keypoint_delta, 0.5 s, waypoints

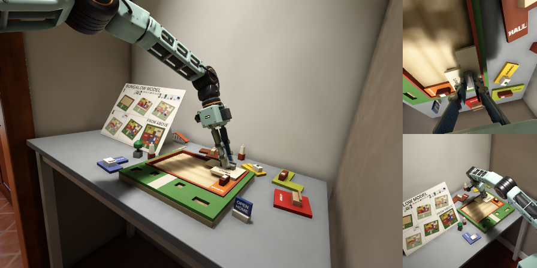R 108 224 569, 36 90 -25, 55 1 84, 19. Base. Camera 283, 2 24 97, 100 -10 0

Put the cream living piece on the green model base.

R500505500510499517489499484
